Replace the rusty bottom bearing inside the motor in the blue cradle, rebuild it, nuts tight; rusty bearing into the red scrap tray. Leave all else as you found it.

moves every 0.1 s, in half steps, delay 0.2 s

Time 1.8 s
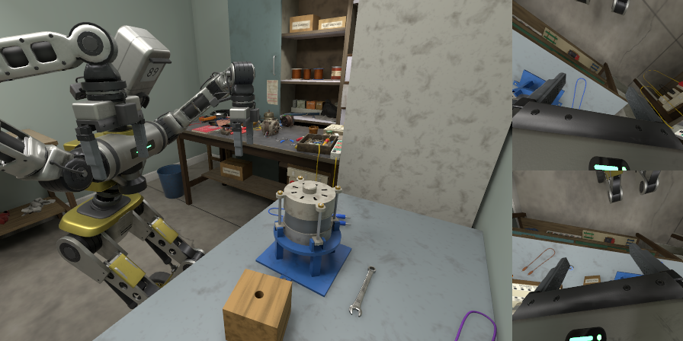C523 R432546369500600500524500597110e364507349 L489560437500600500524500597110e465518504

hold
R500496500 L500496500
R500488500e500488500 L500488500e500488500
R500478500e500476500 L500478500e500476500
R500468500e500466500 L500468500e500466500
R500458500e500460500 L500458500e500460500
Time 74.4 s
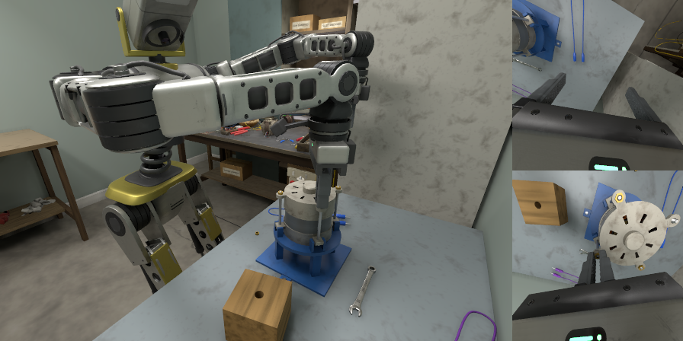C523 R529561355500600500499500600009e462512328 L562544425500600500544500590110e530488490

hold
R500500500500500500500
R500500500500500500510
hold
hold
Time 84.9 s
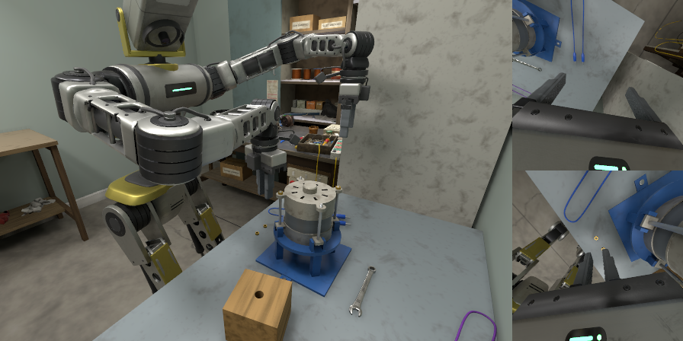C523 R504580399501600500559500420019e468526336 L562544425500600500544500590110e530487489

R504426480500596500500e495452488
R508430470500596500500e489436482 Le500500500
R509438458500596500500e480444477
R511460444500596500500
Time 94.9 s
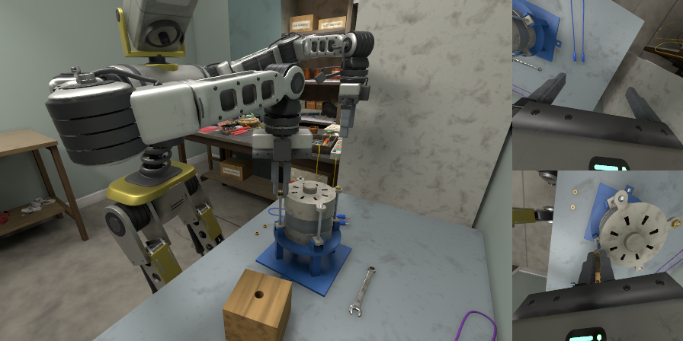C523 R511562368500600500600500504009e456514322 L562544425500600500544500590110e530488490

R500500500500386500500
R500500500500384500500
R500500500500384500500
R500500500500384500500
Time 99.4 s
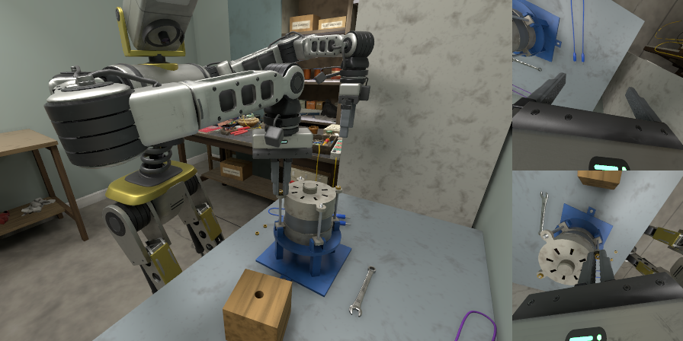C523 R511562368500600500400500501009e455514322 L562544425500600500544500590110e530488490

R500500500500388500500
R500500500500384500500
R500500500500384500500e501492498
R500500500500384500500
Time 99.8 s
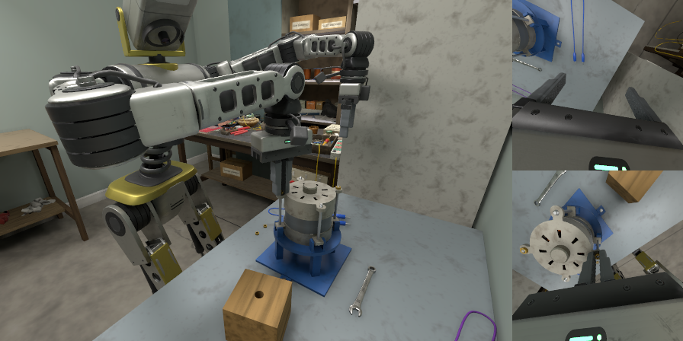C523 R511562368500600500416500446009e455515322 L562544425500600500544500590110e530488490

R500500500500384500500
R500500500500384500500
R500500500500384500500
R500500500500386500500
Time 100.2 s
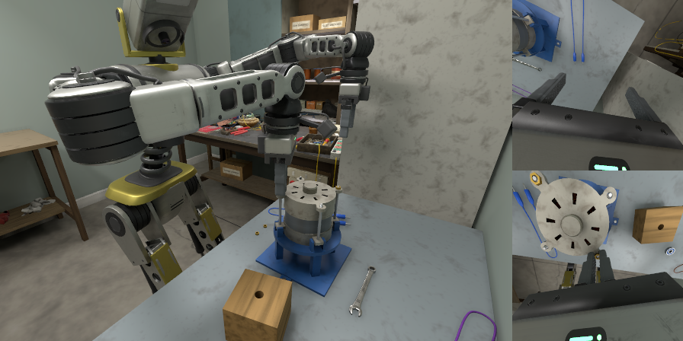C523 R511562368500600500487500401009e455514322 L562544425500600500544500590110e530488490

R500500500500386500500
R500500500500384500500
R498500499500384500500
R498500499500384500500
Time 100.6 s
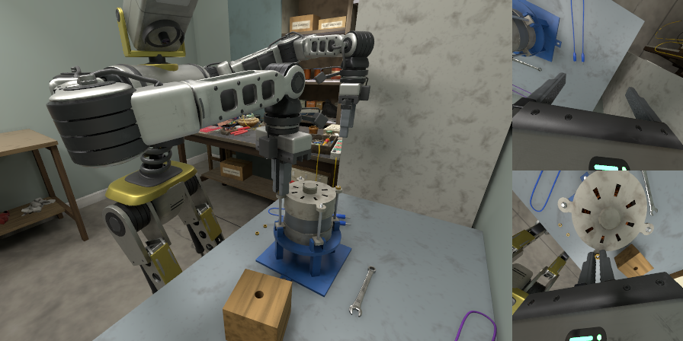C523 R511562368500600500567500426009e456514323 L562544425500600500544500590110e530488490

R501500498500384500500
R501500498500384500500
R501500498500384500500
R501500498500384500500e497496497
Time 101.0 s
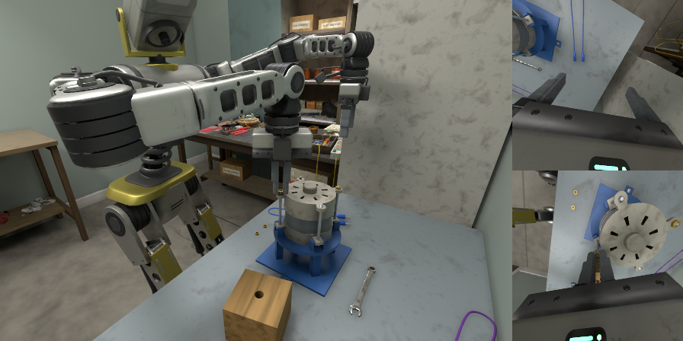C523 R511562368500600500600500504009e456515323 L562544425500600500544500590110e530488490

R501500498500386500500
R501500498500386500500
R501500498500384500500
R501500498500384500500
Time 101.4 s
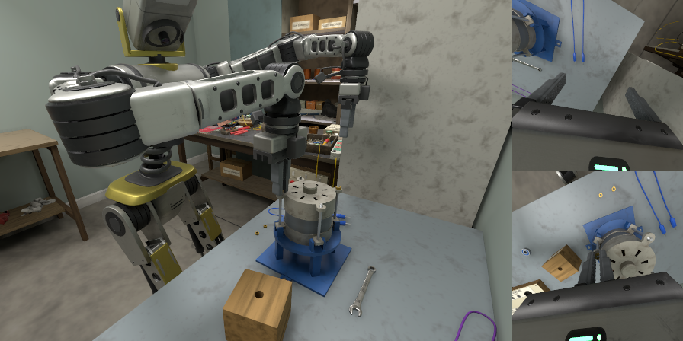C523 R511562368500600500569500572009e456514322 L562544425500600500544500590110e530488490

R501500498500384500500
R503500500500392500500
R503500500500432500500
hold
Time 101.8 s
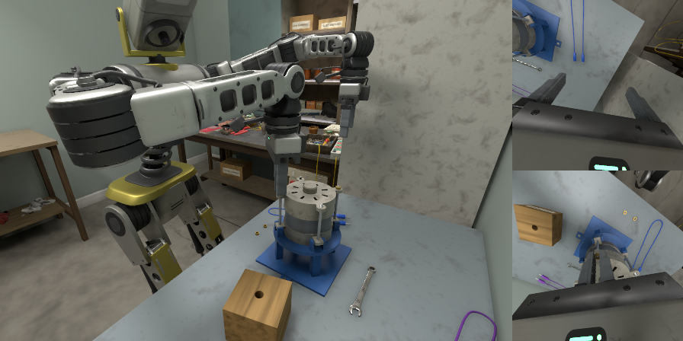C523 R511562368500600500478500598009e456515322 L562544425500600500544500590110e530488490

hold
hold
R502500501501500498510
hold
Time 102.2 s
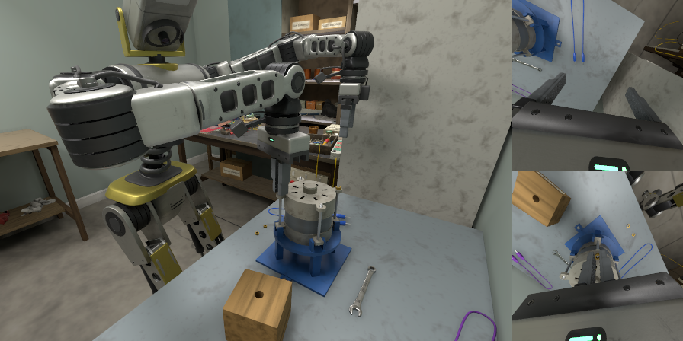C523 R511562368499600500450500587009e456515323 L562544425500600500544500590110e530488490

hold
R500500500
R500500500500528500500
R500500500500574500500e501490498
R500500500500604500500
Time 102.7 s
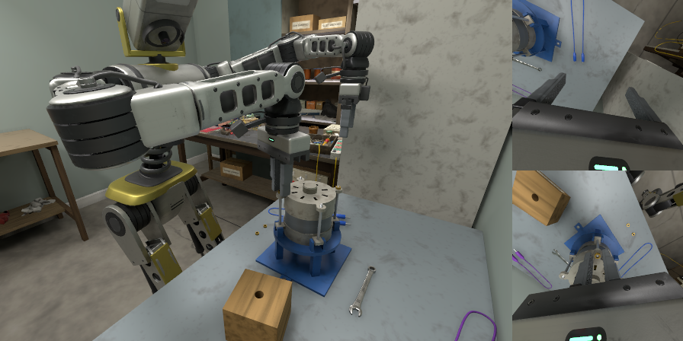C523 R511562368500600500450500587019e456515322 L562544425500600500544500590110e530488490

R500500500500614500500
R500500500500616500500
R500500500500616500500
R500500500500616500500
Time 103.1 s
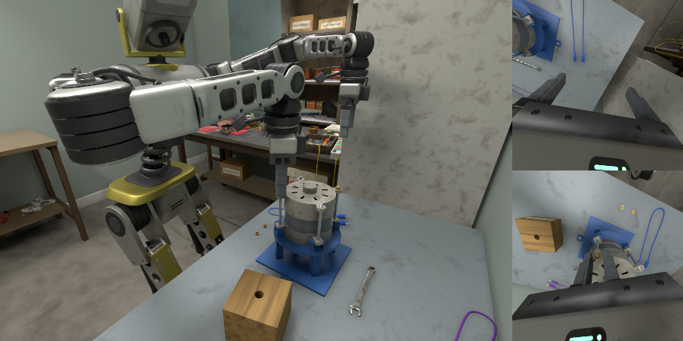C523 R511562368500600500516500599019e455514322 L562544425500600500544500590110e530488490

R500500500500616500500
R500500500500616500500
R500500500500614500500
R500500500500614500500
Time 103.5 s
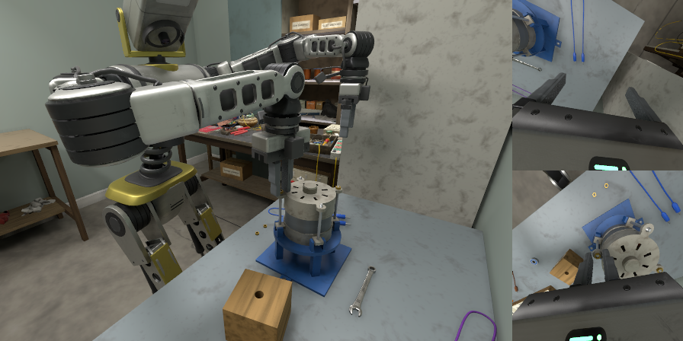C523 R511562368500600500586500551019e455514322 L562544425500600500544500590110e530488490

R500500500500616500500
R500500500500616500500
R500500500500616500500
R500500500500616500500
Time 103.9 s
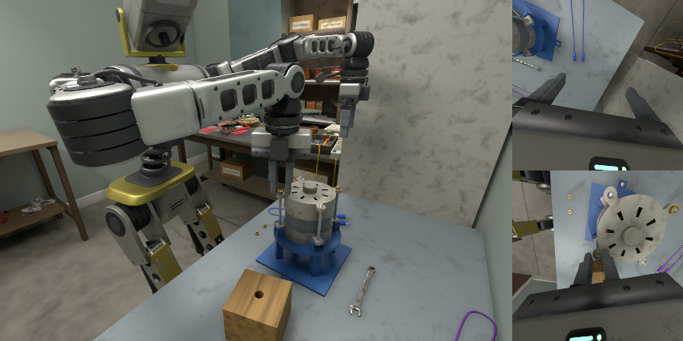C523 R511562368500600500594500467019e456514323 L562544425500600500544500590110e530488490

R500500500500616500500e497496497
R500500500500616500500
R500500500500616500500
R500502500500616500500
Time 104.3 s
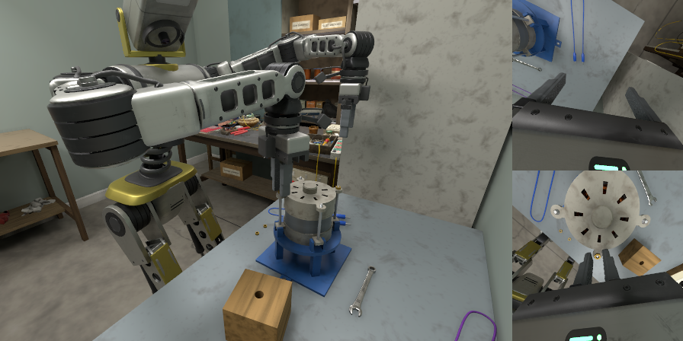C523 R511562368500600500535500406019e456514323 L562544425500600500544500590110e530488490

R500500500500616500500
R500500500500614500500
R500500500500614500500e500492497
R500500500500616500500
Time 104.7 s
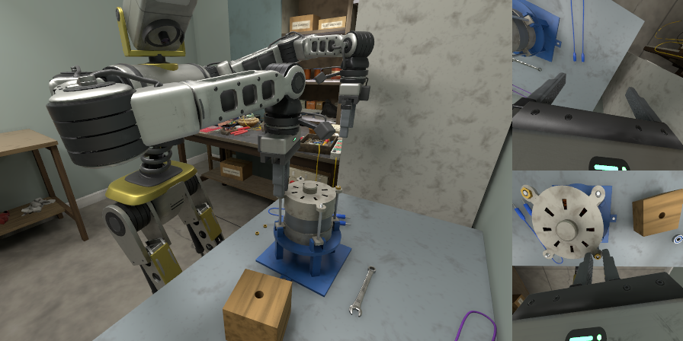C523 R511562368500600500460500408019e456514323 L562544425500600500544500590110e530488490

R500500500500616500500
R500500500500590500481
R500500500500544500500
hold
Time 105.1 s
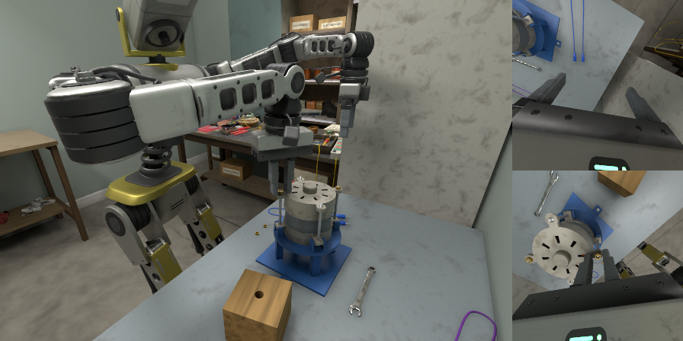C523 R511562368500600500402500481019e455513322 L562544425500600500544500590110e530488490

hold
R500498500500474500500
R500498500500428500500
R500498500500394500500
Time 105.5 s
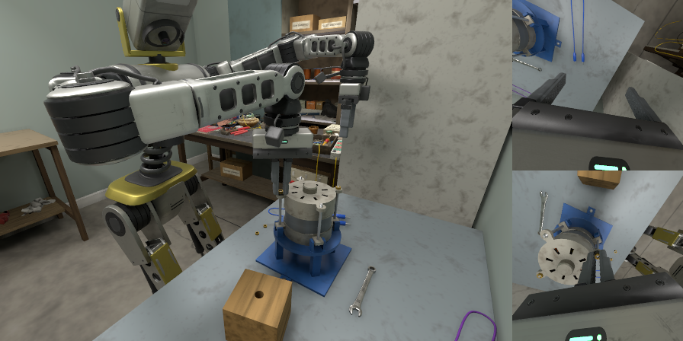C523 R511562368500600500400500501009e455514322 L562544425500600500544500590110e530488490

R500498500498386499500
R500498500498384499500
R500498500500384500500
R500498500500384500500
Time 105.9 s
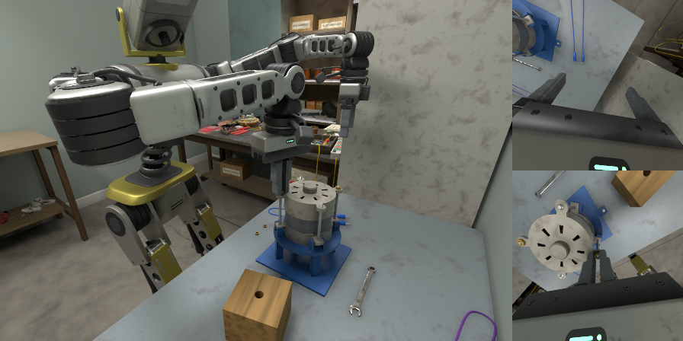C523 R511562368500600500422500438009e455514322 L562544425500600500544500590110e530488490

R500498500500384500500
R500498500500384500500
R500498500500386500500
R500498500500386500500
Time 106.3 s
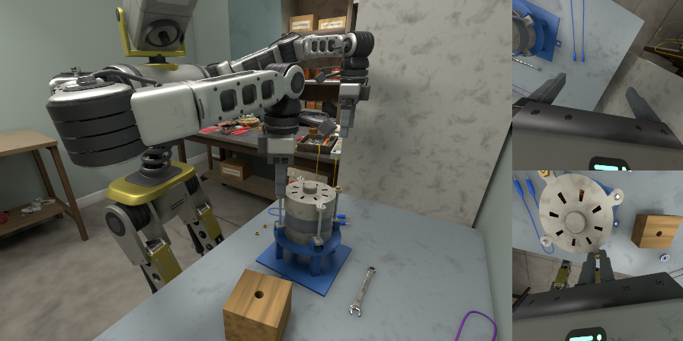C523 R511562368500600500498500400009e456514322 L562544425500600500544500590110e530488490

R500498500500384500500e497496497
R500498500500384500500
R500498500500384500500
R500498500500384500500
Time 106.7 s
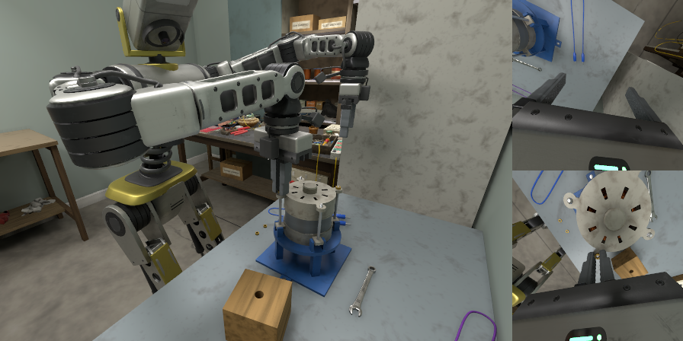C523 R511562368500600500567500426009e456514322 L562544425500600500544500590110e530488490

R500498500500384500500
R500498500500384500500
R500498500500384500500
R500498500500384500500
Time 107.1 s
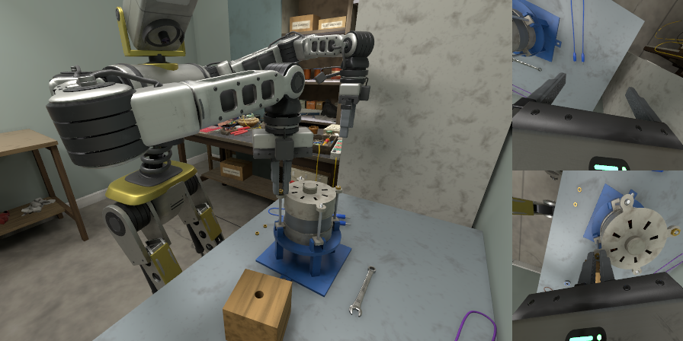C523 R511562368500600500599500515009e456514322 L562544425500600500544500590110e530488490

R500498500500384500500
R500498500500384500500
R500498500500384500500e501490498
R500498500500384500500
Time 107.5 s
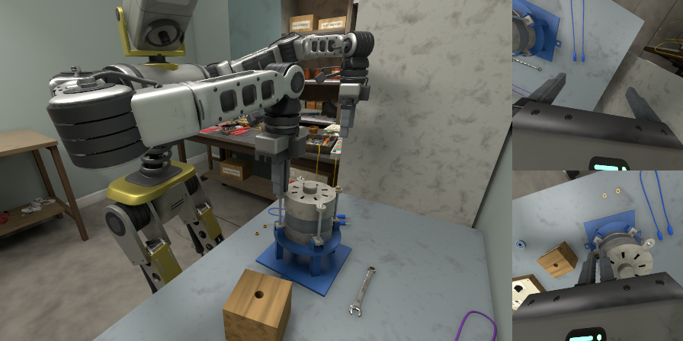C523 R511562368500600500552500585009e456515322 L562544425500600500544500590110e530488490

R500498500500386500500
R500498500500412500500
R500500500500456500500
hold
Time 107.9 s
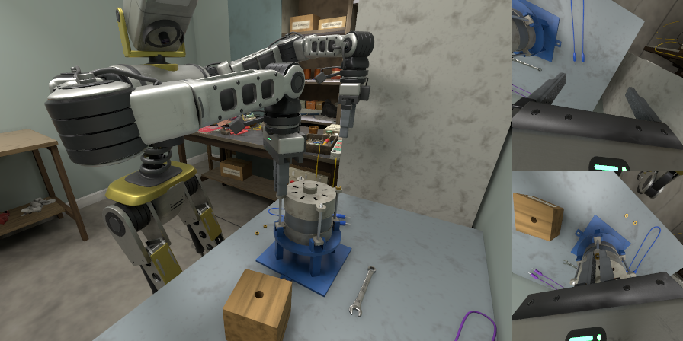C523 R511562368500600500468500595009e455514322 L562544425500600500544500590110e530488490

hold
R500500500500500500510
hold
hold
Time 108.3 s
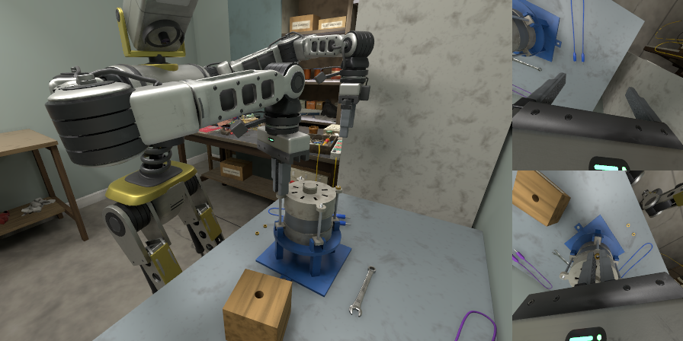C523 R511562368500600500450500587009e455514322 L562544425500600500544500590110e530488490

hold
R500500500500508500500
R500500500500550500500
R500500500500592500500
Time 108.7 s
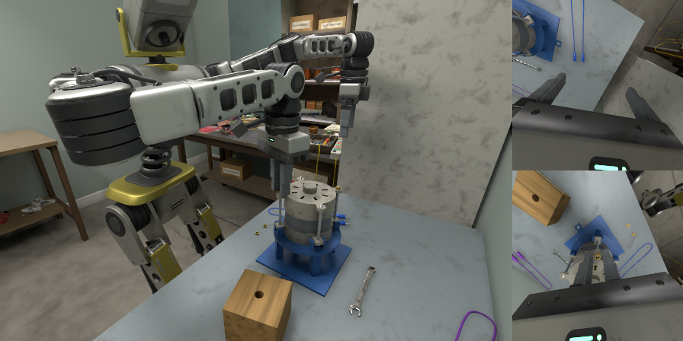C523 R511562368500600500450500587019e455514322 L562544425500600500544500590110e530488490

R500500500500610500500
R500500500500616500500
R500500500500616500500
R500500500500616500500
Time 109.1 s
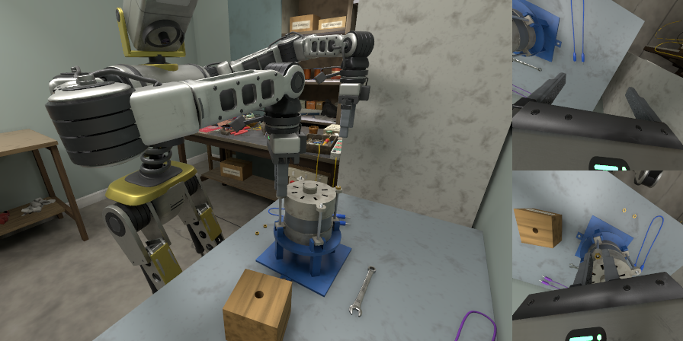C523 R511561368500600500505500600019e455514322 L562544425500600500544500590110e530488490

R500500500500616500500
R500500500500616500500
R500500500500616500500e500492497
R500500500500616500500
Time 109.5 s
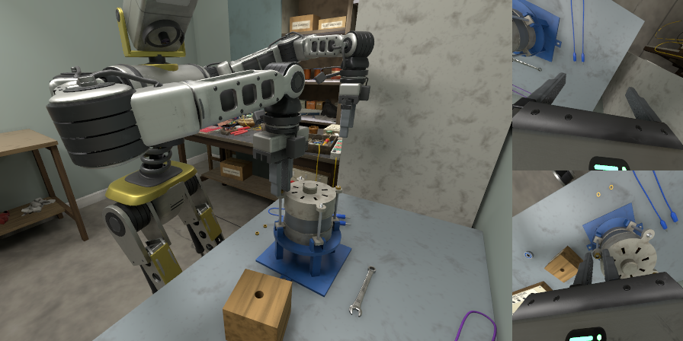C523 R511561368500600500580500560019e456514323 L562544425500600500544500590110e530488490

R500500500500616500500
R500500500500614500500
R500500500501614498500
R500500500501616498500
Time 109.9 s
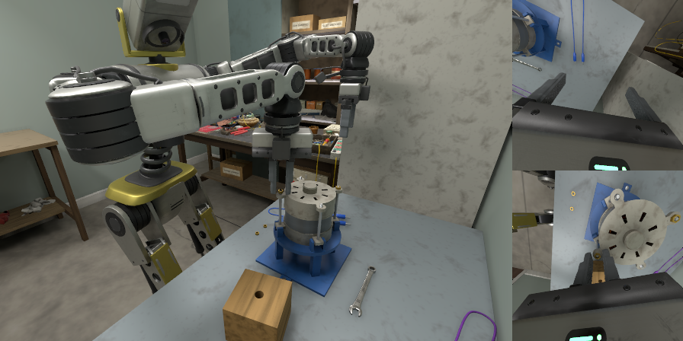C523 R511562368500600500597500477019e456514323 L562544425500600500544500590110e530488490

R500500500500616500500
R500500500499616502500
R500500500500616500500
R500500500500616500500
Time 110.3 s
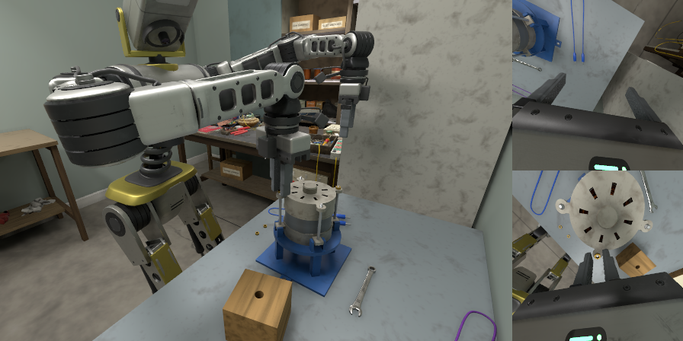C523 R511562368500600500545500411019e455514322 L562544425500600500544500590110e530488490

R500500500500616500500
R500500500500616500500
R500500500500616500500e501492498
R500500500500616500500
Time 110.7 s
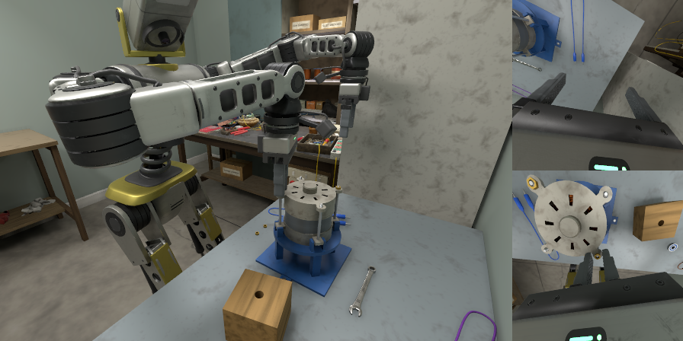C523 R511561368500600500461500408019e456514322 L562544425500600500544500590110e530488490

R500500500500616500500
R500500500500606500481
R500500500500566500500
R500498500500524500500
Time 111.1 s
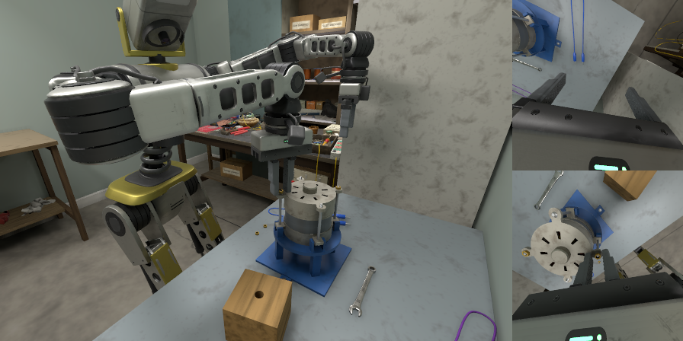C523 R511562368500600500404500471019e455513322 L562544425500600500544500590110e530488490

hold
R500500500500492500500
R500500500500452500500
R500498500500408500500
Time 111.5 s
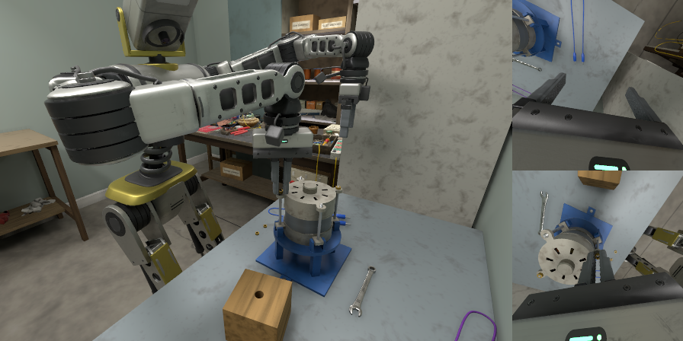C523 R511562368500600500400500501009e455514322 L562544425500600500544500590110e530488490

R500498500500388500500
R500500500500384500500
R500500500500384500500
R500498500500384500500
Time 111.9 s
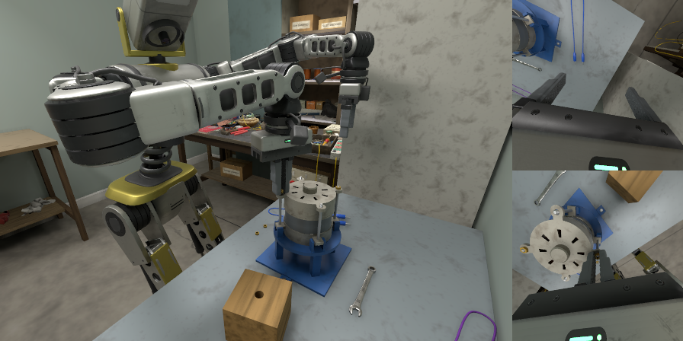C523 R511562368500600500416500446009e455514322 L562544425500600500544500590110e530488490

R500498500498384499500
R500498500498384499500
R500498500500384500500
R500500500500386500500e501492498
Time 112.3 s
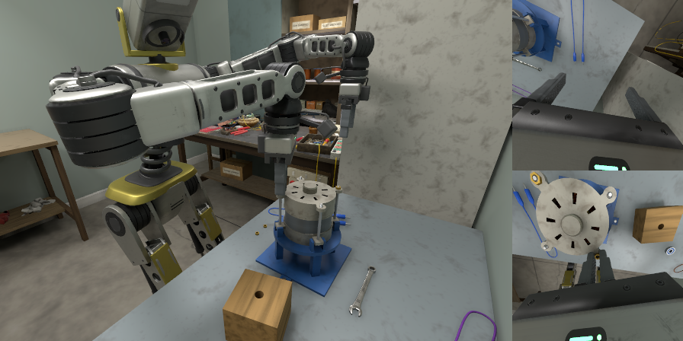C523 R511561368500600500487500401009e456514322 L562544425500600500544500590110e530488490

R500500500500386500500
R500500500500384500500
R500498500500384500500
R500498500500384500500
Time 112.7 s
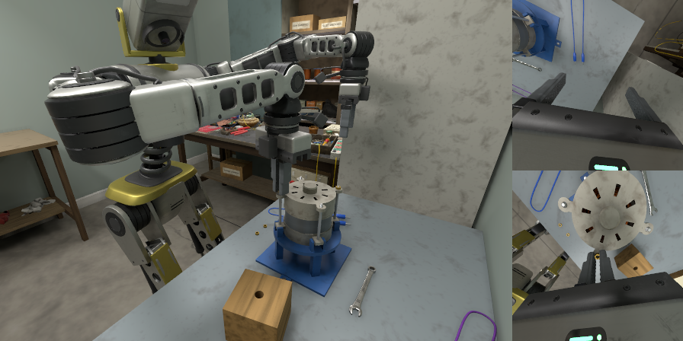C523 R511561368500600500567500426009e456514322 L562544425500600500544500590110e530488490

R500498500500384500500
R500498500500384500500
R501498498500384500500
R501500498500384500500
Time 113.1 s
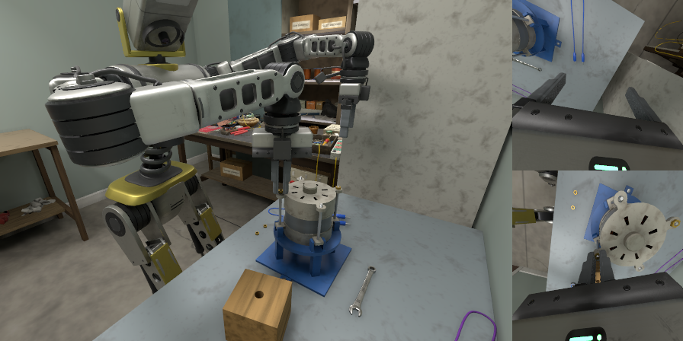C523 R511561368500600500600500493009e455514322 L562544425500600500544500590110e530488490

R501500498500386500500
R501498498500386500500
R501498498500384500500
R500500500500384500500
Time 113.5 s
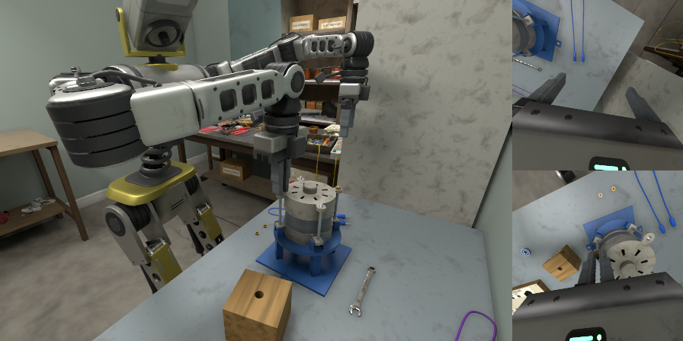C523 R511561368500600500561500579009e456515322 L562544425500600500544500590110e530488490

R500502500498384499500e498496499
R500500500498392499500
R500496500500432500500
R500494500
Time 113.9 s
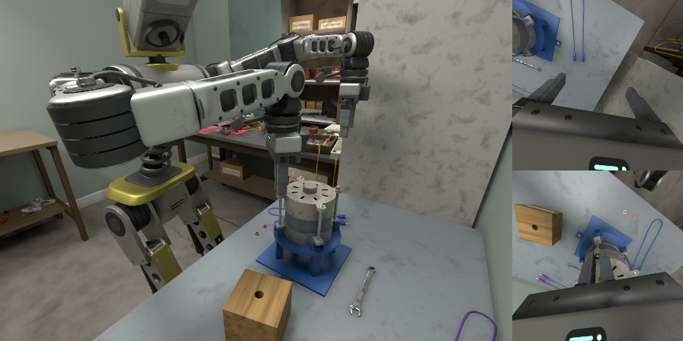C523 R511561368500600500479500598009e456514322 L562544425500600500544500590110e530488490

hold
R500498500500500500500
hold
hold
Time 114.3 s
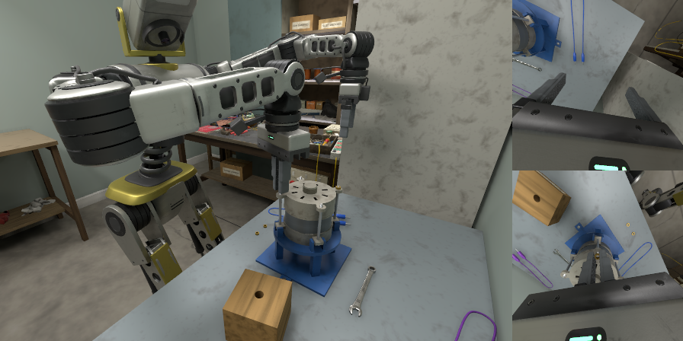C523 R511560368500600500450500587009e455514322 L562544425500600500544500590110e530488490

R499484502500506500500
R495470503500514500500
R481472516500524500500
R464486530500534500500
R447520544500548500500
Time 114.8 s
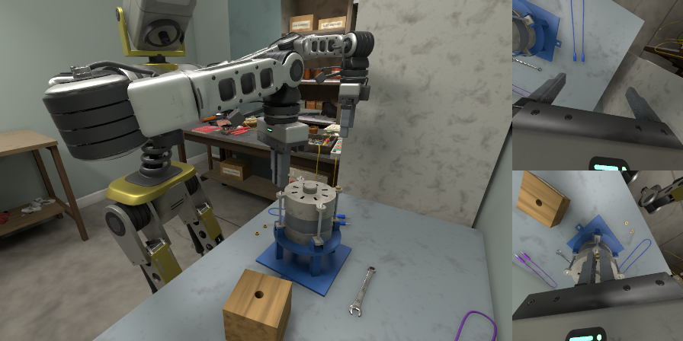C523 R510556369500600500457500590009e456512322 L562544425500600500544500590110e530488490

R436558553502560501500
R443592549502568501500
R455610538500572500500
R469622527500574500500
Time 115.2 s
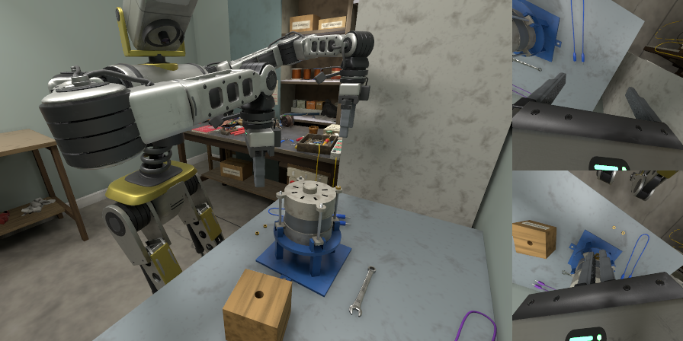C523 R498564379500600500494500600009e454514322 L562544425500600500544500590110e530488490

R481624516502574501500
R489616509502568501500
R493602505501558498500
R499576502500538497500e494536508
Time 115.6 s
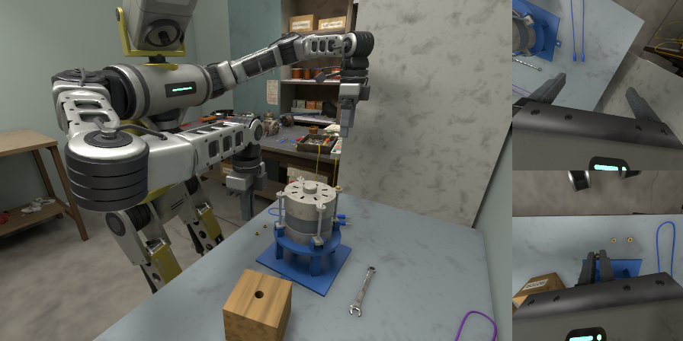C523 R492590384499600500547500588009e454528323 L562544425500600500544500590110e530488490

R500550500498518499500
R500528500
R500514500
R501506498
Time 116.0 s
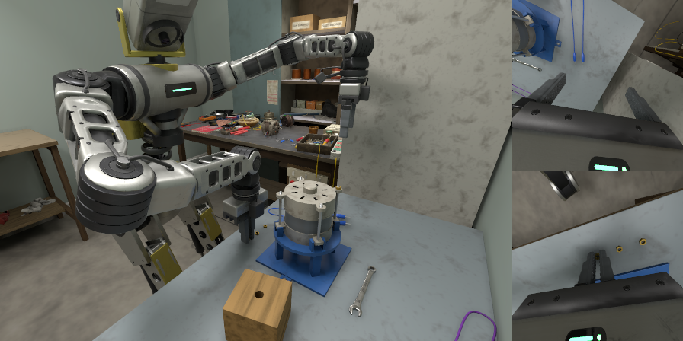C523 R491605384500600500567500574009e452537325 L562544425500600500544500590110e530488490

hold
hold
R500502500
R500500500500500500510
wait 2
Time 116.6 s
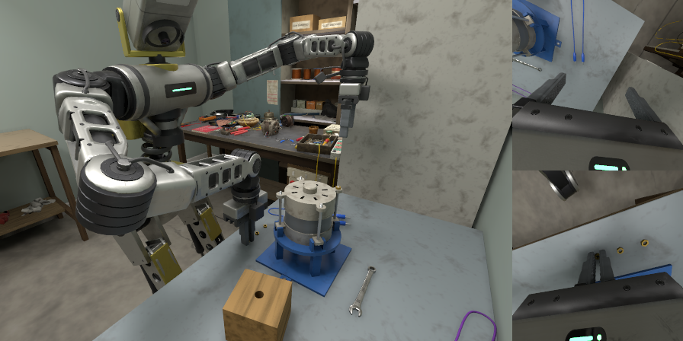C523 R492606384500600500567500574009e452538325 L562544425500600500544500590110e530488490

hold
R500498500
R500486500500504500500
R500470500500512500500
R501448498500544500500
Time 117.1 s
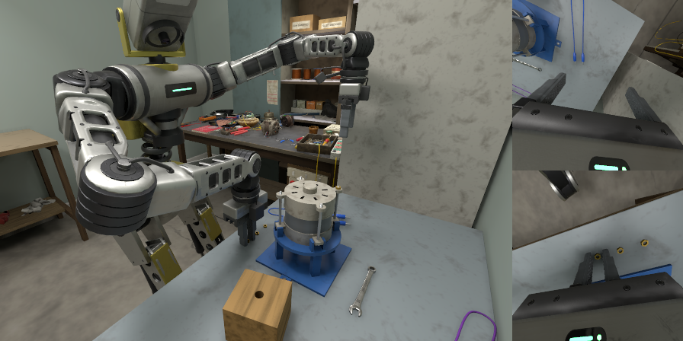C523 R491606384500600500567500574019e452538325 L562544425500600500544500590110e530488490

R501430498500578500500
R503422500500594500500
R506422500500598500500
R507422498500598500500
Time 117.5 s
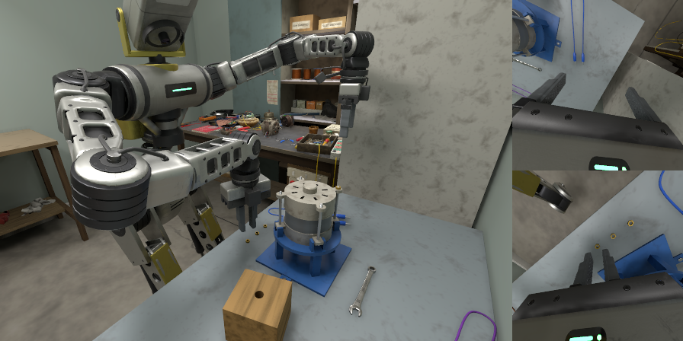C523 R492593384500600500591500541019e452535324 L562544425500600500544500590110e530488490

R507424498500598500500
R513424498500598500500
R517424496502598501500e516452500
R522426495502598501500e519438503
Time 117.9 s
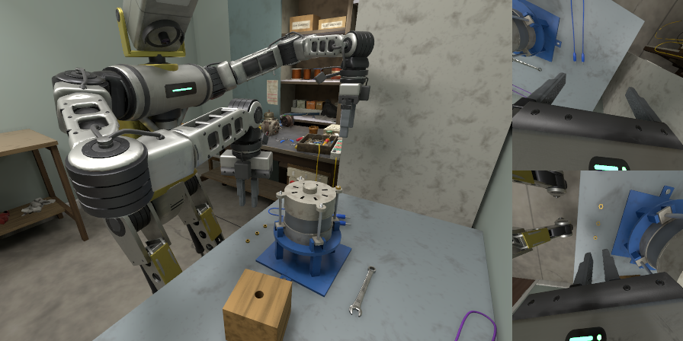C523 R493576384501600500595499468019e454531324 L562544425500600500544500590110e530488490

R528428495500598500500e519432506
R535434493500598500500e516434506
R545440491500598500500
R556454487500598500500
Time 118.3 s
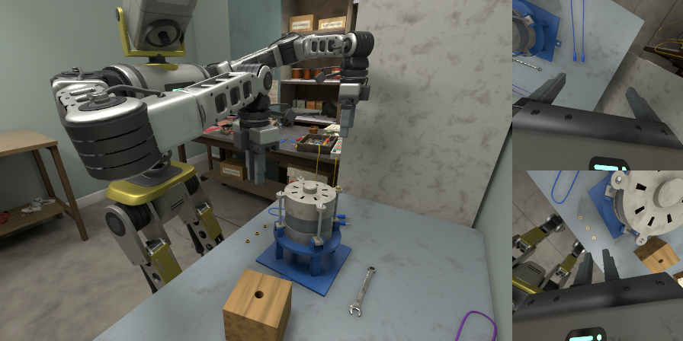C523 R499560383500600500549500413019e457519324 L562544425500600500544500590110e530488490

R568470485500598500500
R574490481500598500500
R575504483500598500500
R575510483500596500500
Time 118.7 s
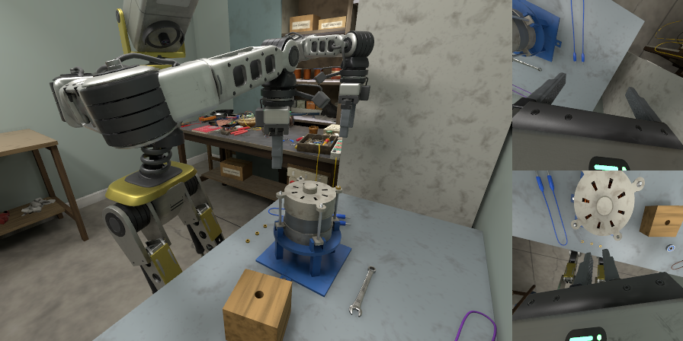C523 R512551380500600500476500403019e462510328 L562544425500600500544500590110e530489490

R577512484498596499500
R577514484498598499500
R574518484498598499500
R567526483498594499500
